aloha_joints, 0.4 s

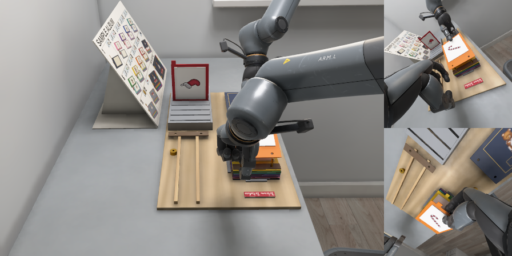R joints 80 63 -101 112 120 -32 122, 498 -29 102, -11 96 -26, 5 -26 -97, 0, tips 17 39 122, 24 55 124, 6 54 124, -14 43 57. L joints 79 78 -96 110 121 -34 -47, 529 200 106, 0 0 -100, -30 96 0, 11, tips 17 -27 108, 26 -65 109, 6 -44 75, -13 -40 66. Torso joints 672. Base. Camera 551 816 582, 10 -84 -53, -99 -11 -1
[1.372, 1.369, -1.680, 1.917, 2.113, -0.587, -0.826, 0.12, 0.017, -0.027, 0.108, 0.026, -0.065, 0.109, 0.006, -0.044, 0.075, -0.013, -0.040, 0.066, 1.403, 1.097, -1.756, 1.948, 2.096, -0.552, 2.132, 0.00, 0.017, 0.039, 0.122, 0.024, 0.055, 0.124, 0.006, 0.054, 0.124, -0.014, 0.043, 0.057, 0.672, 0.000, 0.000, 0.000]

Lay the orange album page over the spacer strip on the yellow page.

[1.373, 1.369, -1.680, 1.917, 2.112, -0.587, -0.826, 0.12, 0.017, -0.027, 0.108, 0.026, -0.065, 0.109, 0.006, -0.044, 0.074, -0.013, -0.040, 0.066, 1.419, 1.075, -1.778, 1.950, 2.061, -0.535, 2.164, 0.00, 0.019, 0.054, 0.117, 0.023, 0.046, 0.120, 0.006, 0.047, 0.120, -0.013, 0.042, 0.057, 0.672, 0.000, 0.000, 0.000]
